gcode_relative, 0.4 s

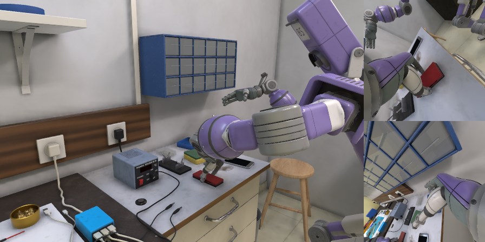R 592 -75 985, -10 95 -29, 99 7 -11, 96, tips 15 -12 123, 21 106 124, 4 106 125, -13 107 122. L 438 319 761, 39 0 -92, 0 100 0, 27, tips 15 -17 124, 15 -74 125, 6 -44 67, -10 -41 58. Camera -75 975 1180, 68 -69 -24, -71 -70 -1

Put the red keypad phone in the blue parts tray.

T2 G91 G1 X1.5 Y-9.7 Z20.4 A-0.4 B-0.3 C0.5 S12.0
T2 M100 (middle) 0.0 0.0 -1.4
